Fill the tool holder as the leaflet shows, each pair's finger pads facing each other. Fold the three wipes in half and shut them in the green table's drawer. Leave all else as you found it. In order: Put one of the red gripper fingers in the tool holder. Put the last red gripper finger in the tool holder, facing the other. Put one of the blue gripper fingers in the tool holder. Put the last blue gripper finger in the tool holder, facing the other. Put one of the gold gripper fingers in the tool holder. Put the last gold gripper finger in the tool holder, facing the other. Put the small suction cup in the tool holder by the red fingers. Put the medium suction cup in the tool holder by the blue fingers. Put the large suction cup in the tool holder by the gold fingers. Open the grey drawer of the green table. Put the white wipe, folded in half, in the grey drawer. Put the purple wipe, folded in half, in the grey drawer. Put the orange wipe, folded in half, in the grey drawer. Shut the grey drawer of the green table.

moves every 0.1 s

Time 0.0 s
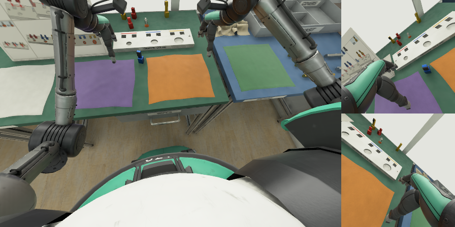C568 R538580360499600500481500598096t515488623i521606624m504606625r487607622l472604602e605558283 L447581349500600500519500402096t515512623i521394624m504394625r487393622l472396602e427584262 E489558

hold
E510495
E534483
E568466
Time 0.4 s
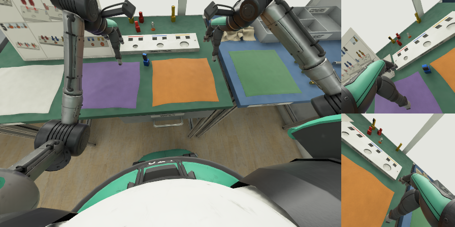C566 R547581356499600500488500599096t515488623i521606624m504606625r487607622l472604602e609559274 L456581352500600500512500401096t515512623i521394624m504394625r487393622l472396602e429584266 E493556

E600450
E622439
E629436
E619441
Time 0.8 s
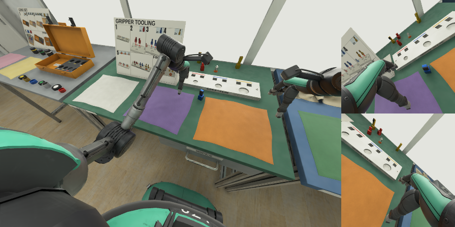C551 R601585315499600500537500593096t515488623i521606624m504606625r487607622l472604602e616564214 L519586354500600500463500407096t515512623i521394624m504394625r487393622l472396602e454589292 E522542

E594454
E558472
hold
hold
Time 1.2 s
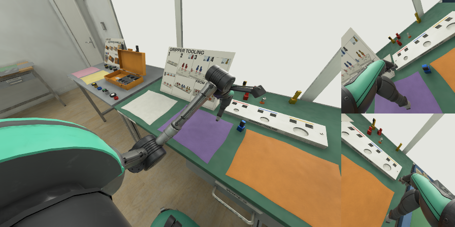C542 R619589285500600501560500580096t515488623i521606624m504606625r487607622l472604602e608567183 L550589344500600500440500420096t515512623i521394624m504394625r487393622l472396602e472592300 E537535

hold
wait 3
E498500
E485501
E460503
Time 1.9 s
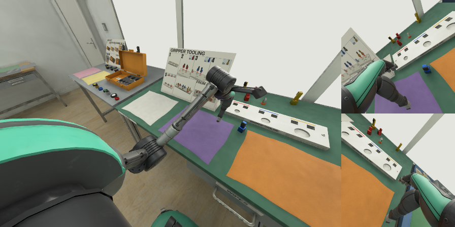C542 R619589286500600501559500581096t515488623i521606624m504606625r487607622l472604602e609567184 L549589345500600500441500419096t515512623i521394624m504394625r487393622l472396602e472592300 E536535

E428505
E396508
E371510
E354511
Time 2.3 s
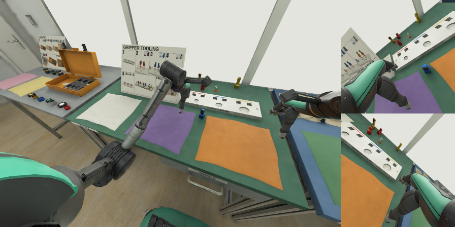C545 R589587326499600500525500597096t515488623i521606624m504606625r487607622l472604602e617566228 L502588355500600500475500403096t515512623i521394624m504394625r487393622l472396602e446591285 E515536

E347512
E352511
E367510
E392508
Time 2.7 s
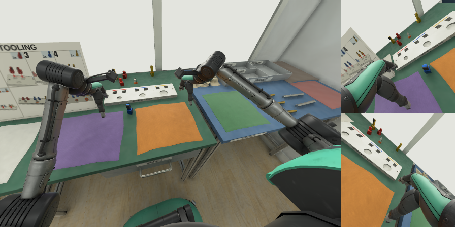C548 R522587358499600500470500595096t515488623i521606624m504606625r487607622l472604602e599565290 L434587337500600500530500405096t515512623i521394624m504394625r487393622l472396602e424590248 E482539

E424506
hold
hold
hold
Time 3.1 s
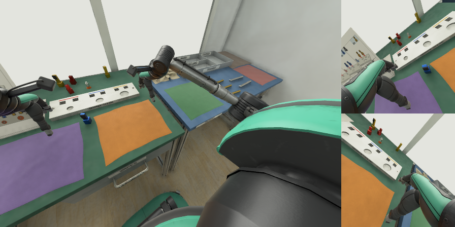C547 R480587359499600500441500581096t515488623i521606624m504606625r487607622l472604602e574565318 L403587311500600500559500419096t515512623i521394624m504394625r487393622l472396602e421590223 E463540

hold
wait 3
E503499
E517497
E540493
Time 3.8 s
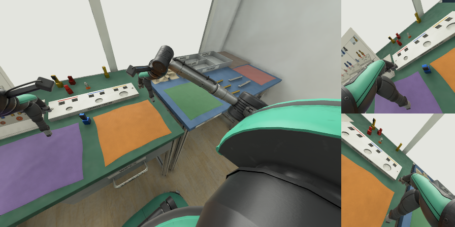C547 R481587359499600500442500581096t515488623i521606624m504606625r487607622l472604602e574565318 L403587311500600500558500419096t515512623i521394624m504394625r487393622l472396602e421590224 E464540

E568488
E597483
E622479
E643475
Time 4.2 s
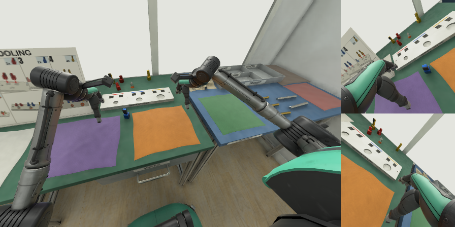C545 R528587357499600500474500596096t515488623i521606624m504606625r487607622l472604602e601566285 L439588339500600500526500403096t515512623i521394624m504394625r487393622l472396602e425591251 E484536

E659472
E669471
E673470
E670470
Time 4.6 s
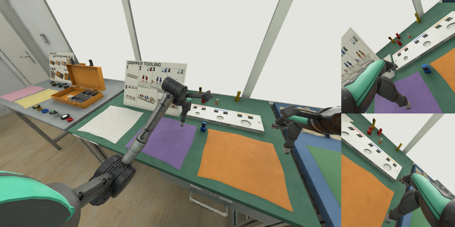C538 R605590307499600500542500591096t515488623i521606624m504606625r487607622l472604602e615569206 L525591351500600500458500409096t515512623i521394624m504394625r487393622l472396602e457594292 E525529

E661472
E646475
E626478
E601482
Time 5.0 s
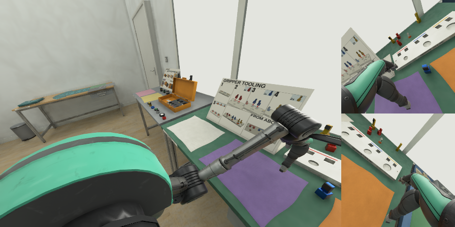C527 R632595226500600501589500546096t515488623i521606624m504606625r487607622l472604602e578573139 L595595310500600500411500454096t515512623i521394624m504394625r487393622l472396602e506599304 E563523

E572487
E542493
hold
hold
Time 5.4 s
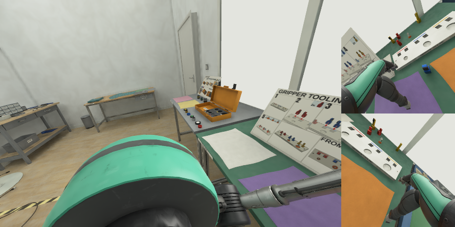C522 R627597193500600501597500523096t515488623i521606624m504606625r487607622l472604602e553575123 L613597283500600500403500477096t515512623i521394624m504394625r487393622l472396602e525600300 E577520

hold
hold
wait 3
Ri499500500m500493500r500499500
Ri497500500m500467494r500480501l501492504
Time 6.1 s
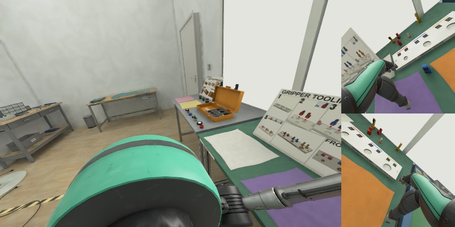C522 R627597192500600501598500522096t515488623i521606624m504605625r487606622l472604602e553575122 L613597282500600500402500478096t515512623i521394624m504394625r487393622l472396602e525601300 E577520

Ri495500500m501444473r501448487l503463506
Ri495500500m502449457r502437457l507439486
Rm501471460r502457447l506446460
Rm500491478r502485460l505472455
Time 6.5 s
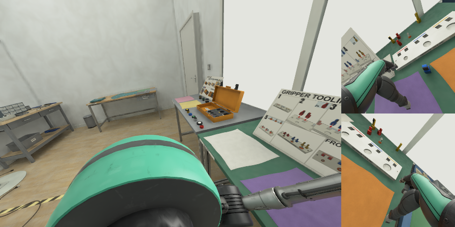C522 R627597192500600501598500522072t515488623i515605624m506544582r489540576l479539580e553575122 L613597282500600500402500478096t515512623i521394624m504394625r487393622l472396602e525601300 E577520

Rm501498493r501499486l501496473
Rm501500494r500500498l500500491
Rt500501500i500496501r500500497l500501495
R503498504500499500500t500506502i500488502
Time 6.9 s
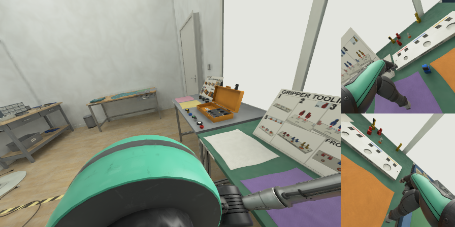C522 R627597192500600501597500522070t515489623i515603624m506544574r490540568l479539561e553575122 L613597282500600500402500478096t515512623i521394624m504394625r487393622l472396602e525601300 E577520

R508496510500498500500t500512501i500483501
R515494518500497500500t500515501i500486501
R521492525500496500500i500489500
R524491528500496500500t500510500i500488500
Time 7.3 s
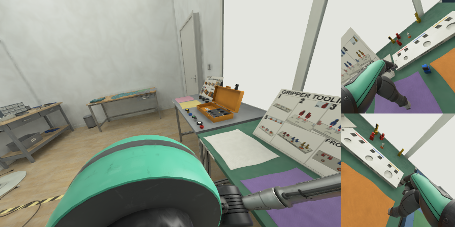C522 R633594199500600501596500526047t515503625i515586626m507544574r490540566l479539560e559576130 L613597282500600500402500478096t515512623i521394624m504394625r487393622l472396602e525601300 E577520

R524491528499496499500t500512500i500489500
R523490528500495499500t500512500i500495500
R523490528500495499500t500510500i500496500
R524491528500495499500t500503500i500492499
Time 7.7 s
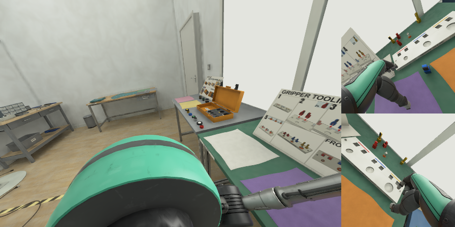C522 R644590213500600500594500534028t515517625i515576626m507544574r490540566l479539560e568575144 L613597282500600500402500478096t515512623i521394624m504394625r487393622l472396602e525601300 E577520

R524491528500496499500t500498500i500499500
R520492524500496499500t500502500i499500500
R515493518500497499500t500513498i501490498m500500499r500501499l500500499
R509496510t500501500i500501500m499500500l501500500
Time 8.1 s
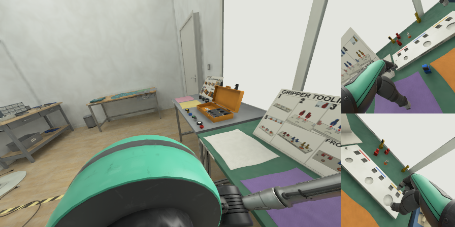C522 R652587222500600500592500539018t515523624i515569625m507544573r490540566l478539559e574571156 L613597282500600500402500478096t515512623i521394624m504394625r487393622l472396602e525600300 E577520

R503498504t499500500i500502500m500500501r500500501
Rt500496501m500500501r500500501
Rt500499500
hold
E492501
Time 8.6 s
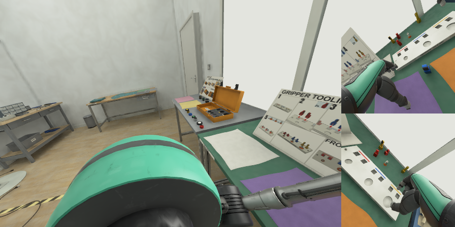C522 R653587223500600500592500539024t515519624i515574625m506544574r490540566l479539560e575570157 L613597282500600500402500478096t515512623i521394624m504394625r487393622l472396602e525601300 E577520

E473503
E446507
E416512
E388516
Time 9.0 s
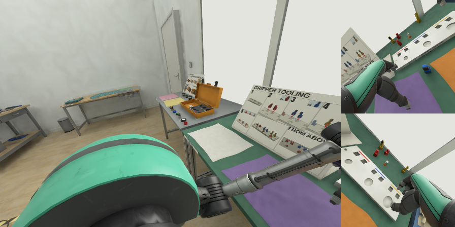C525 R651585251500600500583500555024t515519624i515574625m506544574r490540566l479539560e586569172 L601596303500600500408500460096t515512623i521394624m504394625r487393622l472396602e511599303 E567522

E365519
E347521
E336523
E332523
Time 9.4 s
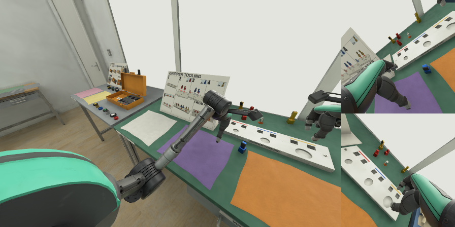C535 R608582335500600500536500593025t515519624i515574625m506544574r490540566l479539560e602565233 L538592348500600500449500414096t515512623i521394624m504394625r487393622l472396602e465595296 E531527

E335523
E346521
E363519
E387516
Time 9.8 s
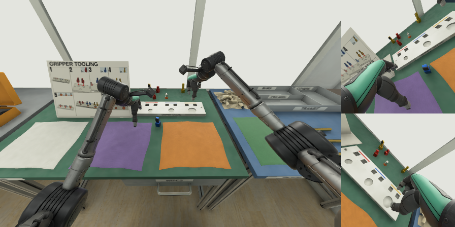C541 R517579380500600500470500595025t515519624i515574625m506544574r490540566l479539560e575563296 L454590345500600500514500401096t515512623i521394624m504394625r487393622l472396602e429593260 E492532

E415512
E446508
hold
hold
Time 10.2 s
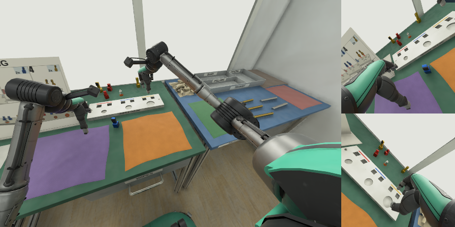C543 R471578378500600500443500582025t515519624i515574625m506544574r490540566l479539560e552562315 L421589327500600500542500409096t515512623i521394624m504394625r487393622l472396602e422592238 E475534

hold
hold
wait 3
R501499500
R504499501 B501500502
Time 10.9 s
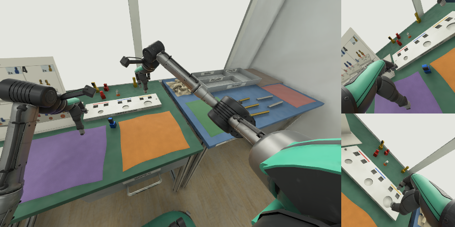C543 R470578378500600500442500581025t515519624i515574625m506544574r490540566l479539560e551562316 L420589326500600500543500410096t515512623i521394624m504394625r487393622l472396602e422592237 E474534

R507500501500501500500 B501501505
R510500501 B501501507
R513500501500502500500 B502502509
R516499501500502500500 B503502511
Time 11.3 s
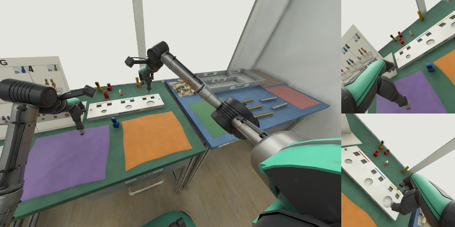C543 R474578378500600501444499583025t515519624i515574625m506544574r490540566l479539560e554563316 L420589326500600500543500410096t515512623i521394624m504394625r487393622l472396602e422592237 E474534

R519500501500503500500 B503502513
R521500501499503500500 B503502515
R524500501499503500500 B503503516
R526499500500504500500e521499497 L500499499 B504504518
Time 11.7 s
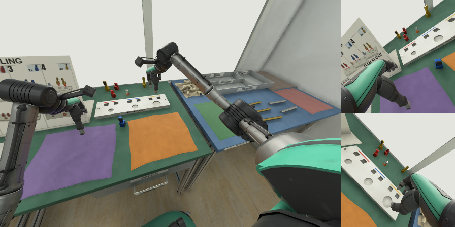C543 R484578379499600500448500585025t515519624i515574625m506544574r490540566l479539560e562564314 L420589326500600500543500410096t515512623i521394624m504394625r487393622l472396602e422592237 E474534

R528499500500504500500e524499496 B504504519
R529499500500504500500 B504504520
R531500500500504499500 B505504522
R532499499500505499500 B505504523
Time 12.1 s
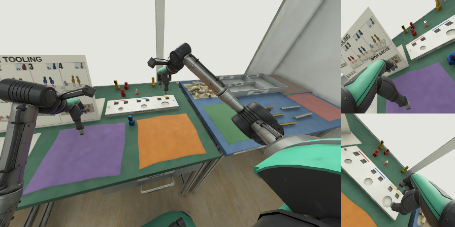C543 R497578379500600501453499588025t515519624i515574625m506544574r490540566l479539560e572564312 L420589326500600500543500410096t515512623i521394624m504394625r487393622l472396602e422592237 E474534

R533500499499505500500 B505504523
R534500497499505500500 B505504524
R535499496500504500500 B506504524
R535500497500504500500 B505504524
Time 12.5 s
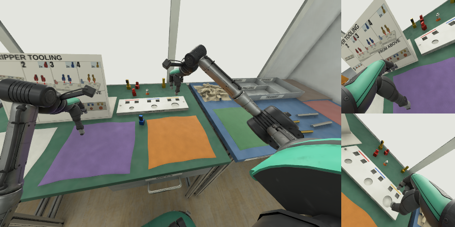C543 R512578378500600501460499592025t515519624i515574625m506544574r490540566l479539560e584563307 L420589326500600500543500410096t515512623i521394624m504394625r487393622l472396602e422592237 E474534

R534499497499505500500 B505504524
R533499495499505500500 B505504524
R533499494500505500500 B505505523
R532500494500505499500 B505504523
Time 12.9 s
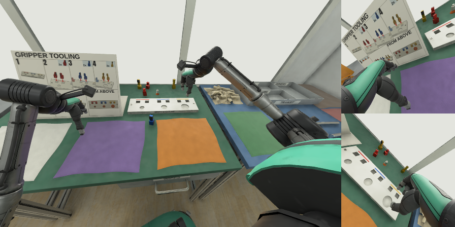C543 R526578376500600500467499594025t515519624i515574625m506544574r490540566l479539560e595560301 L420589326500600500543500410096t515512623i521394624m504394625r487393622l472396602e422592237 E474534

R530500494500504499500 B505504522
R529500494499504500500 B505504521
R528500494499504500500 B504504519
R525499494500503500500 B504503518
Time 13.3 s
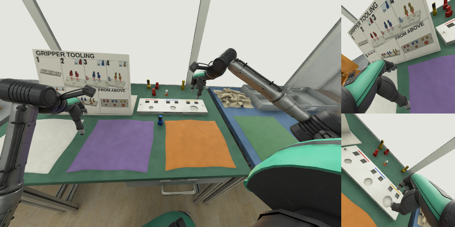C543 R537579374500600500472500596025t515519624i515574625m506544574r490540566l479539560e605554295 L420589326500600500543500410096t515512623i521394624m504394625r487393622l472396602e422592237 E474534

R523499494500503500500e520474484 B504503516
R521499495500503500500 B503502515
R518499495500503500500 B502502513
R515499495 B502502511
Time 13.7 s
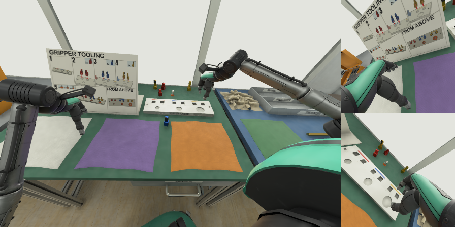C543 R546578371500600500476500597025t515519624i515574625m506544574r490540566l479539560e612542287 L420589326500600500543500410096t515512623i521394624m504394625r487393622l472396602e422592237 E474535

R512499496500502500500 B502502509
R509499497 B502501507
R506499498 B501501505
R504500499
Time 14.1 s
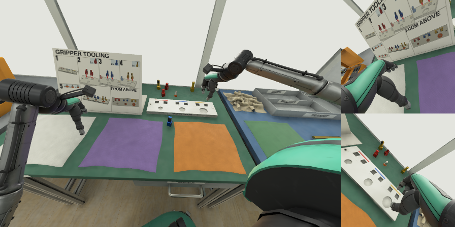C543 R550578370500600500478500598025t515519624i515574625m506544574r490540566l479539560e615533284 L420589326500600500543500410096t515512623i521394624m504394625r487393622l472396602e422592237 E474534

R502500498 B501500501
R502499497 B502500501
R504500497 B504501501
R506500496500501500500 B506502502
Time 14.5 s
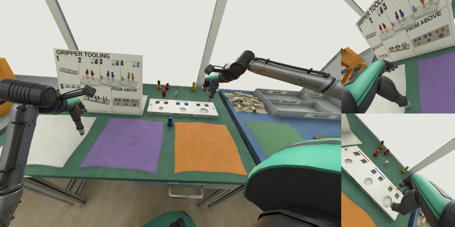C543 R551578369500600501478500598025t515519624i515574625m506544574r490540566l479539560e615529283 L420589326500600500543500410096t515512623i521394624m504394625r487393622l472396602e422592237 E474534

R507499494 B507502503
R508499492 B508502503
R511499490 B509502503
R512499491500501500500 B510502504
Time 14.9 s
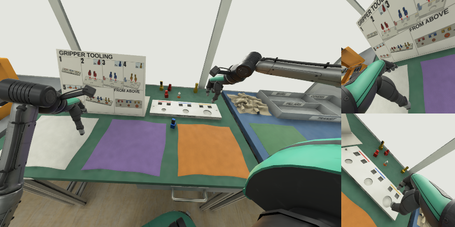C543 R555578366500600501479499598025t515519624i515574625m506544574r490540566l479539560e616519278 L420589326500600500543500410096t515512623i521394624m504394625r487393622l472396602e422592237 E474534

R511500491 B509502504
R510500492499501500500 B509503504
R509499492 B508503504
R507498493500501500500 B507502503
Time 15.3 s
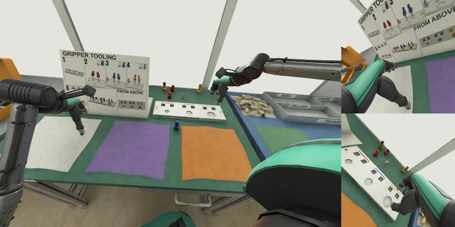C543 R560578362500600500480500598025t515519624i515574625m506544574r490540566l479539560e616513272 L420589326500600500543500410096t515512623i521394624m504394625r487393622l472396602e422592237 E474534

R506500494 B505501502
R505500496 B504501501
hold
hold
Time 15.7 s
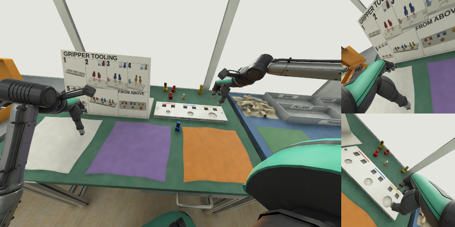C543 R561578361500600500481500598025t515519624i515574625m506544574r490540566l479539560e616511270 L420589326500600500543500410096t515512623i521394624m504394625r487393622l472396602e422592237 E474534

hold
R502500499 B501500501
R502500499
R501500499 B502500501
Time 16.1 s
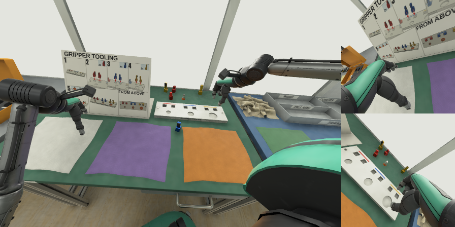C543 R561578361500600500481500598025t515519624i515574625m506544574r490540566l479539560e616510270 L420589326500600500543500410096t515512623i521394624m504394625r487393622l472396602e422592237 E474534

R502500498
R503499497 B502501501
R503499497 B503501501
R502499497 B503501501
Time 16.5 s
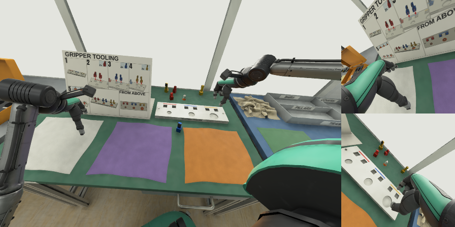C543 R562578360500600500481500598025t515519624i515574625m506544574r490540566l479539560e616509269 L420589326500600500543500410096t515512623i521394624m504394625r487393622l472396602e422592237 E474534

R503500497500501500500 B503501501
R505500496 B503501502
R504499496 B504501502
R504500496 B504501502
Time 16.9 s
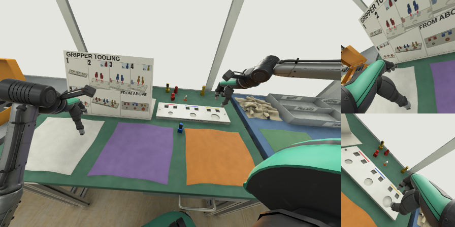C543 R564578358500600500482500598025t515519624i515574625m506544574r490540566l479539560e616507267 L420589326500600500543500410096t515512623i521394624m504394625r487393622l472396602e422592237 E474534

R505500496 B504501501
R505500496 B504501502
R505499495 B505501502
R505499495500501500500 B505501502
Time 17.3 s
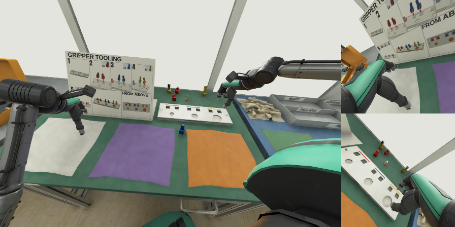C543 R566578356500600500482500598025t515519624i515574625m506544574r490540566l479539560e616506264 L420589326500600500543500410096t515512623i521394624m504394625r487393622l472396602e422592237 E474534

R505500495 B505501502
R500500501500500500500
hold
R500500500
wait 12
B500500501
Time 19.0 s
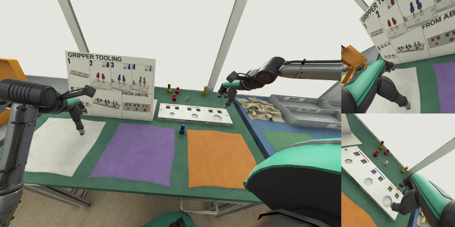C543 R566578356500600500482500598025t515519624i515574625m506544574r490540566l479539560e616505264 L420589326500600500543500410096t515512623i521394624m504394625r487393622l472396602e422592237 E474534

B504504509
B511510525
B499499498
hold
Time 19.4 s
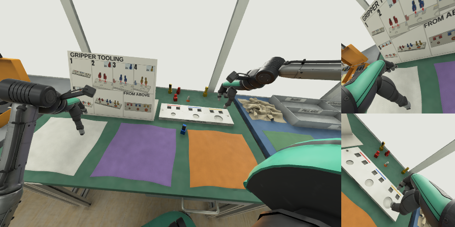C543 R566578356500600500482500598025t515519624i515574625m506544574r490540566l479539560e616505264 L420589326500600501543500410096t515512623i521394624m504394625r487393622l472396602e422592237 E474534

hold
hold
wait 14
B500500499
B499499498
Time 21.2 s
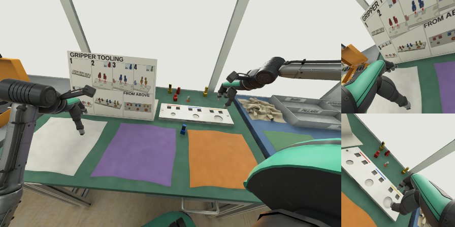C543 R566578356500600500482500598025t515519624i515574625m506544574r490540566l479539560e616505264 L420589326500600501543500410096t515512623i521394624m504394625r487393622l472396602e422592237 E474534

B500500501
hold
B500500499
hold
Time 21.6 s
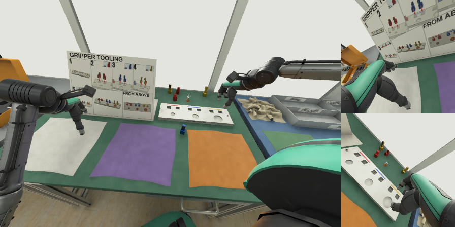C543 R566578356500600500482500598025t515519624i515574625m506544574r490540566l479539560e616505264 L420589326500600501543500410096t515512623i521394624m504394625r487393622l472396602e422592237 E474534

hold
hold
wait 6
E486497
E461494
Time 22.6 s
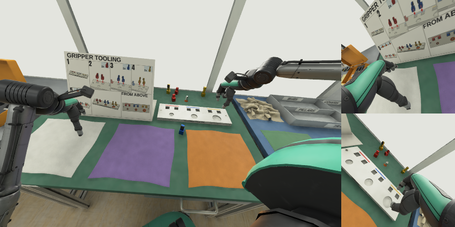C542 R563578358500600500479500598025t515519624i515574625m506544574r490540566l479539560e615506267 L417589324500600501545500411096t515512623i521394624m504394625r487393622l472396602e421592235 E473534

E435490
E424489
E437491
hold
